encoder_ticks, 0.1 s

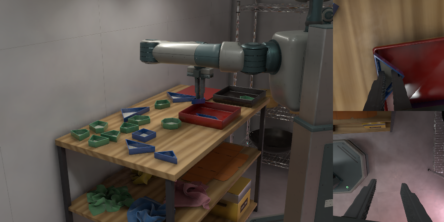R joints 126 65 -110 133 -70 89 32, 421 -319 228, 0 0 -100, 55 -84 0, 52. L joints 92 59 -97 121 -92 85 17, 507 308 74, -1 0 -100, -71 -70 0, 13. Torso joints 627. Base. Camera -1235 878 637, 92 -21 -33, -22 -97 -1
3484,2782,797,3556,1249,3065,2411,52,3092,2718,945,3424,1003,3015,2237,13,627,0,0,2048

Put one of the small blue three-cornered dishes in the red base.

3485,2782,797,3556,1249,3065,2412,52,3088,2722,944,3430,994,3008,2240,20,627,0,0,2048
